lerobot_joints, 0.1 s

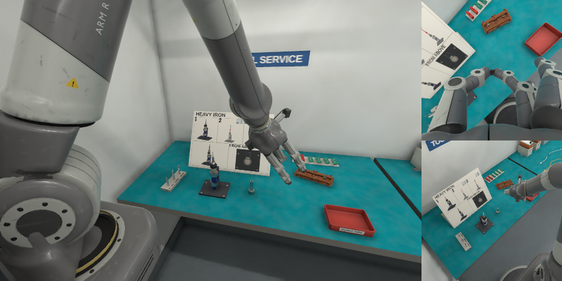R joints 50 20 16 127 9 -2 97, 542 -318 235, 52 -27 -81, -71 -66 -23, 3, tips 0 -14 175, 30 96 175, 0 12 177, -30 95 176. Torso joints 826. Base. Camera -97 -284 590, 87 26 -43, 26 -96 -5
{"j1.pos": 49.7, "j2.pos": 19.9, "j3.pos": 15.8, "j4.pos": 127.0, "j5.pos": 8.7, "j6.pos": -2.1, "j7.pos": 96.8, "grip.pos": 2, "thumb_x.pos": 0.0, "thumb_y.pos": -14.4, "thumb_z.pos": 175.3, "index_x.pos": 30.3, "index_y.pos": 95.9, "index_z.pos": 175.5, "middle_x.pos": 0.0, "middle_y.pos": 12.2, "middle_z.pos": 177.2, "ring_x.pos": -30.3, "ring_y.pos": 94.7, "ring_z.pos": 176.4, "t1.pos": 825.6, "forward.pos": 0.0, "left.pos": 0.0, "turn_left.pos": 0.0}

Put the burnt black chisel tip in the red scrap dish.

{"j1.pos": 51.9, "j2.pos": 24.2, "j3.pos": 13.1, "j4.pos": 123.5, "j5.pos": 7.1, "j6.pos": -3.4, "j7.pos": 94.0, "grip.pos": 0, "thumb_x.pos": 0.0, "thumb_y.pos": -1.5, "thumb_z.pos": 170.0, "index_x.pos": 30.3, "index_y.pos": 94.9, "index_z.pos": 175.6, "middle_x.pos": 0.0, "middle_y.pos": -8.1, "middle_z.pos": 167.9, "ring_x.pos": -30.3, "ring_y.pos": 94.0, "ring_z.pos": 176.5, "t1.pos": 825.6, "forward.pos": -0.1, "left.pos": 0.0, "turn_left.pos": 0.0}
